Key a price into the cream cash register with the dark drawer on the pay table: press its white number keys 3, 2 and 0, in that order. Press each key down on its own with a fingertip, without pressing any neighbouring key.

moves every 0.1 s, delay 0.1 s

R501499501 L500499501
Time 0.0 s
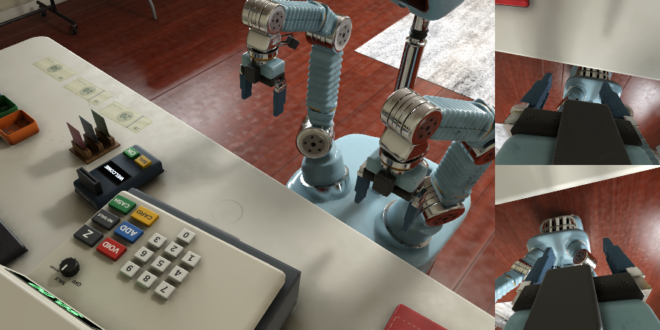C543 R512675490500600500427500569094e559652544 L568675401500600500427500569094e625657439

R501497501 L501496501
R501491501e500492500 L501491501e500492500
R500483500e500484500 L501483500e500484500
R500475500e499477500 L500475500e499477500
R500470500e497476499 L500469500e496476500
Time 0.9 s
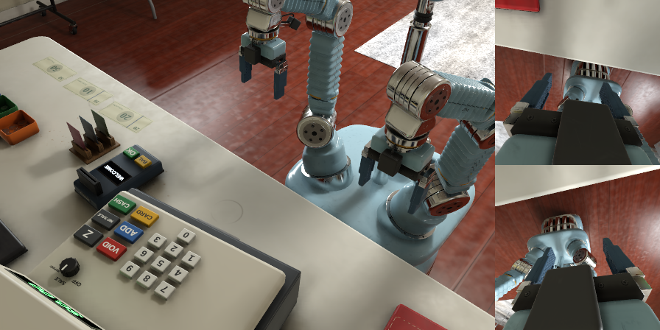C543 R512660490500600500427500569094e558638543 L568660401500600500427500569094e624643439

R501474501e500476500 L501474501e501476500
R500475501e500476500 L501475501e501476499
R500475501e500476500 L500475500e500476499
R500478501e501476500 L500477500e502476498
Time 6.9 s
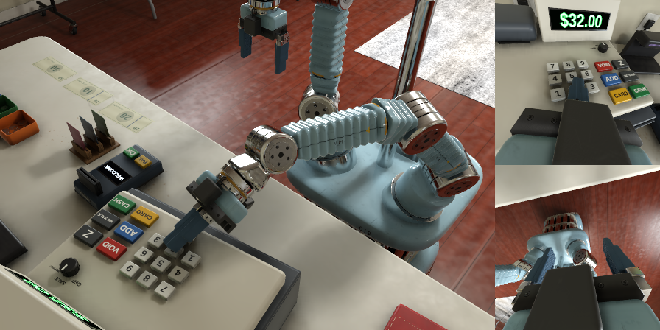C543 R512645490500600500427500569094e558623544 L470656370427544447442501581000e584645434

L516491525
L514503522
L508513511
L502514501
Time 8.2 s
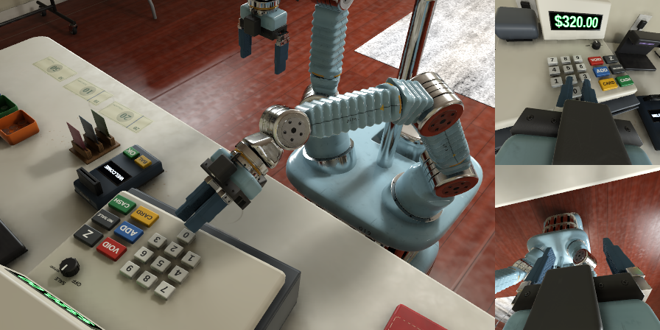C543 R512645490500600500427500569094e558623544 L478648379427544447442501581035e594636440

L539465529500500500540
L545471533500500500540
L546476535500500500531
L542483531
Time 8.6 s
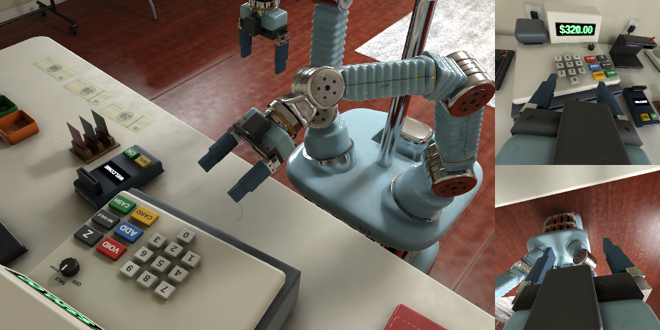C543 R512645490500600500427500569094e558623544 L494637391427543447442501581092e612628446

L533489524
L520494514
L509497507
hold
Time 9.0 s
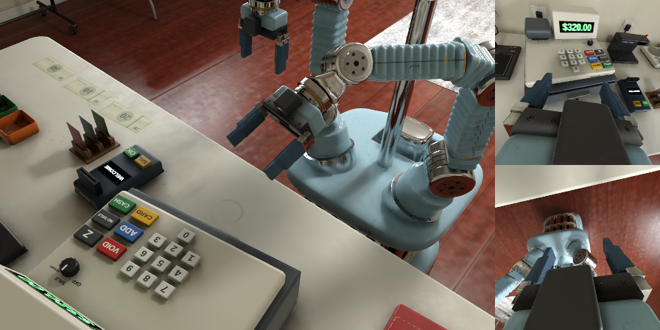C543 R512645490500600500427500569094e558623544 L503634397427543447442501581094e622626447

hold
hold
hold
hold
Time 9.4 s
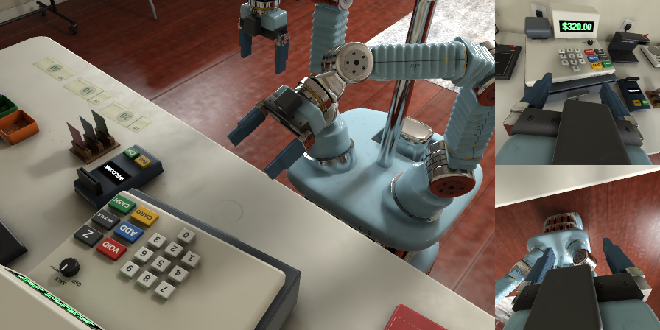C543 R512645490500600500427500569094e558623544 L503634398427544447442501581094e622626447

hold
hold
hold
hold
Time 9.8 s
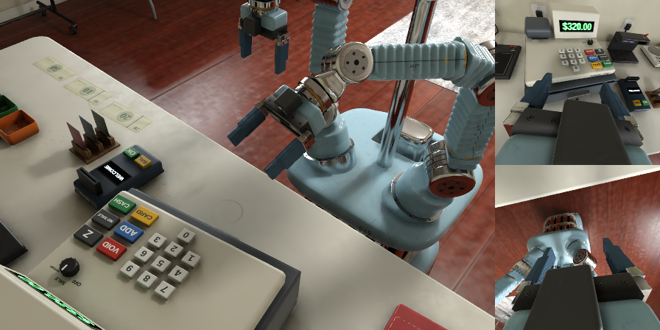C543 R512645490500600500427500569094e558623544 L503634398427544447442501581094e622626447

done
